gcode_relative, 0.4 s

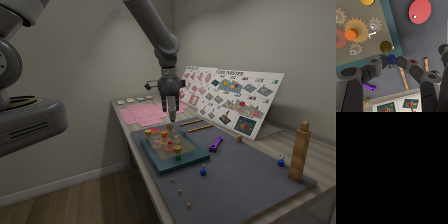R 535 -173 122, 4 2 -100, 82 57 5, 12, tips 0 -18 175, 30 96 176, 0 17 178, -30 94 176. Base. Camera -63 -547 374, 79 52 -32, 53 -85 -8

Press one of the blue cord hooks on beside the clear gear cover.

G91 G1 X-50.8 Y18.5 Z9.3 A-0.1 B0.5 C-14.5 S0.0
